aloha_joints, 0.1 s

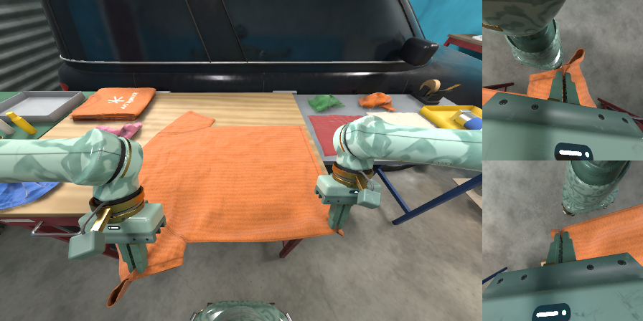R joints 105 56 -102 125 143 -109 103, 340 -228 857, -42 0 -91, 1 100 0, 3. L joints 103 55 -95 141 149 -108 120, 250 195 892, -50 0 -87, 0 100 0, 4. Torso joints 219. Base. Head 0 49. Camera 197 0 1250, 66 0 -75, 0 -100 0
[1.793, 0.960, -1.660, 2.465, 2.607, -1.881, 2.089, 0.04, 1.830, 0.976, -1.778, 2.185, 2.494, -1.910, 1.804, 0.03, 0.219, 0.000, 0.000, 0.000, 0.000, 0.850]

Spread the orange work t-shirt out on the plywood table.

[1.795, 0.960, -1.660, 2.466, 2.609, -1.881, 2.090, 0.05, 1.831, 0.977, -1.778, 2.186, 2.497, -1.911, 1.804, 0.00, 0.219, 0.001, 0.000, 0.000, 0.000, 0.848]
